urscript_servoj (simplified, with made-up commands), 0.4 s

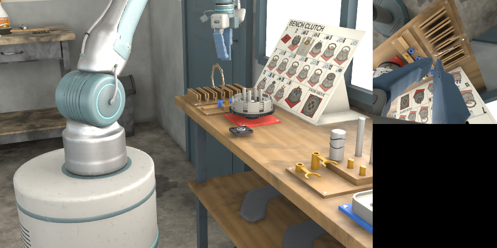R joints -25 32 75 -1 72 85, 596 266 151, 1 -1 -100, 86 52 1, 8. Torso joints 84. Base. Camera -291 -1059 437, 46 83 -31, 87 -49 -3
servoj([-0.4447, 0.5624, 1.3100, -0.0137, 1.2563, 1.4768])
rq_move(232)
set_torso([0.084])
set_base([0.000, 0.000, 0.0000])

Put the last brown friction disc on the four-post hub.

servoj([-0.5024, 0.6401, 1.1893, -0.0179, 1.3140, 2.1853])
rq_move(230)
